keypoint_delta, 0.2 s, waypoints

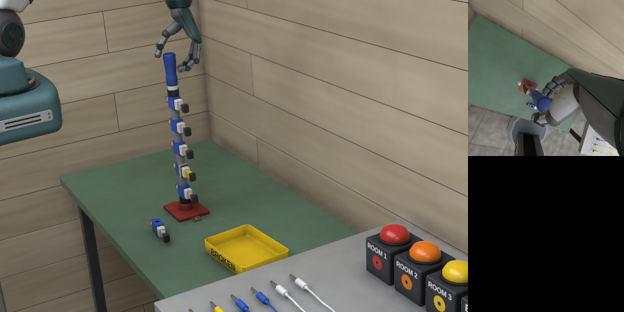R -196 480 1905, -60 80 -11, 78 60 13, 50, tips 15 14 124, 21 79 125, 4 80 125. Base. Camera 1600, -3 37 93, 100 8 0

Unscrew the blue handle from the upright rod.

R480500436556504673520498581t499500500i501500500m500500500 B500500500
